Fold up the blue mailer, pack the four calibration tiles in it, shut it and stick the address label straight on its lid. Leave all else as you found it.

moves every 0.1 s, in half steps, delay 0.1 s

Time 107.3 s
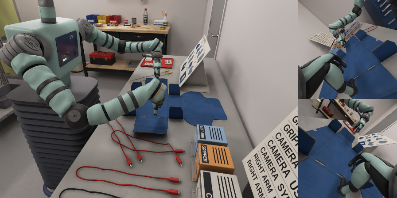C530 R516619431503600509530491595025t513513591i513565591m505537562e443592383 L517609503502599484488517598025t514487591i513435592m505464562e457582575

hold
L497498497
R498496490 L496496489
R499490469504500498500 L492494468503500500500
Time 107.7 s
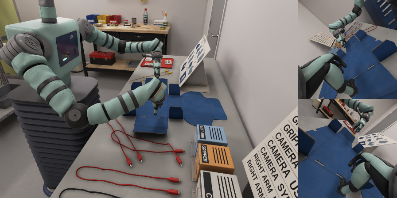C530 R516619431502600508530491595025t513513591i513565591m505537562e443592383 L517609503502599483488517598025t514487591i513435592m505464562e457582575

R501486442507500498500 L486494440504502501500
R501492406510500498500 L478498406507502501500
R504500380514500496500 L472502382510500500500
R503510372515500494500 L468504374508500499500
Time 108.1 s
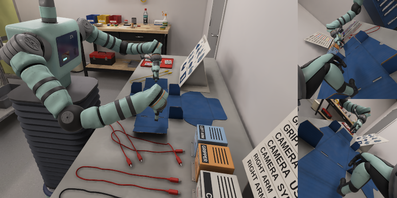C530 R517617416504599514530485594025t513513591i513565591m505537562e440591377 L514609488501599488489512599025t514487591i513435592m505464562e462582569

R501520390512500494500 L468504374507500501500
R500534436 L468504377507500501500e534508404
R500538474500500500500 L470506378507500501500e527506396
R498522496 L470506378507500501500
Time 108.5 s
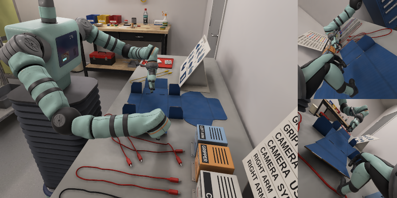C530 R517624397507597522529477593025t513513591i513565591m505537562e438589372 L507611460500600494489506599025t514487591i513435592m505464562e470583551

L469516382507500501500
L472544398506498499500
L477564423504498498500
R497498503 L487562459
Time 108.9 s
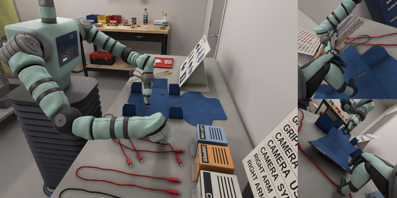C530 R517626396507597522529477593025t513513591i513565591m505537562e438589373 L501618436500600500489500599025t514487591i513435592m505464562e473583528

L496548489
R499496504 L497528503
hold
L497500503
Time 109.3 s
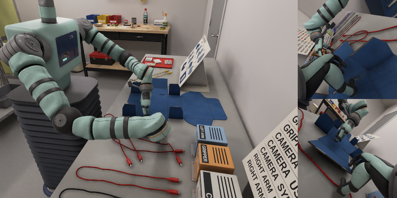C530 R517626396507597522529477593025t513513591i513565591m505537562e438589373 L500627433500600500488500599025t514487591i513435592m505464562e470587522

hold
L499498502
hold
hold
hold
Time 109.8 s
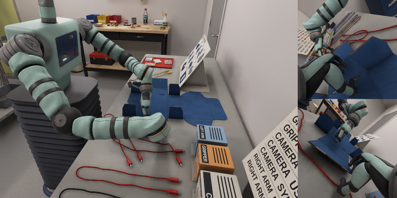C530 R517626396507597522529477593025t513513591i513565591m505537562e438589373 L501627433500600500488500599025t514487591i513435592m505464562e470587522

R499496504 L496496505
R498494506
L496496505
hold
hold
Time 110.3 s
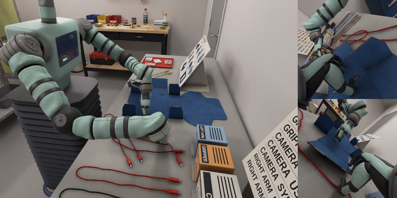C530 R517625397507597522529477593025t513513591i513565591m505537562e438589373 L500627433500600500488500599025t514487591i513435592m505464562e470587523

hold
R500506513 L500510503
R501514521 L503522503
R502510530 L502522504
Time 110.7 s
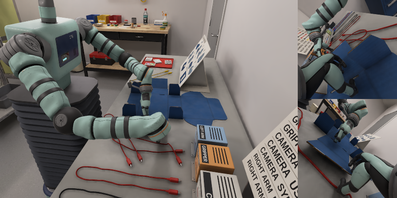C530 R518627398507597522529477593025t513513591i513565591m505537562e439590373 L500629433500600500488500599025t514487591i513435592m505464562e470588523

R501500534 L497514503
R501488531 L497508503
R500482526 L497506503
R501476521
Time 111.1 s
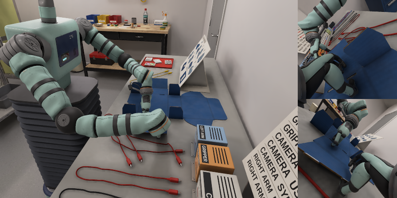C530 R518627404507597521529478593025t513513591i513565591m505537562e439591376 L501632433500600500488500599025t514487590i513435591m505464562e469589523

R501470518
R501468521
R501472527 Lt499500500i500499501
R502474530t500501499
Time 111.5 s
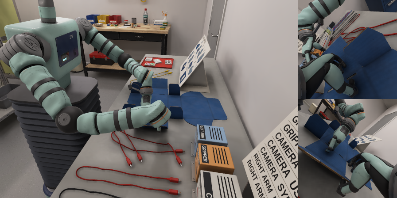C530 R519621409507597521529478593026t513513591i513565591m505537562e439591376 L501632433500600500488500599025t514487590i513435591m505464562e469589523

R501476531
R501482531
R502488530
R501492527
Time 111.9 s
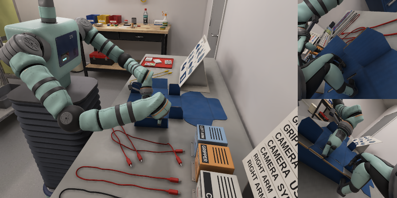C530 R519618415507597522529477593026t513513590i513565591m505537562e441590377 L501632433500600500488500599025t513487590i513435591m505464562e469589523

R500494516 Li499499502
R497502485
R495512452
R493520438
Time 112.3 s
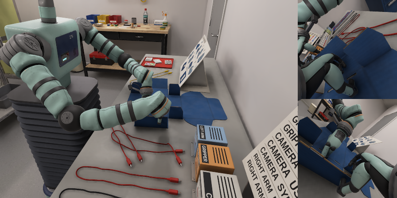C530 R519618414507597522529477593025t513513590i513565591m505537562e441590377 L501632433500600500488500599025t513487590i513435591m505464562e469589523

R492522440t501501500 L499502502t497503501i499496502
R493512448 L497486503
R494496459t500501500 L498466509500500500500t498503501i499495502
R496472473t499500500 L498442534496498499500t502501500i500498500
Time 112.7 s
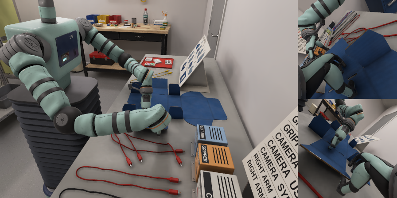C530 R518622402507597522529477593025t514514590i513565591m505537562e439590374 L501630434500600500488500599029t511489591i513432593m505464562e469589523

R492448491t499499500 L499430566493498499500i500501499
R474436520497500500500e487496484 L497428580490496500500
R452436546494502501500 L496432584490496500500i500501499
R441448560494502501500 L491440588493496499500
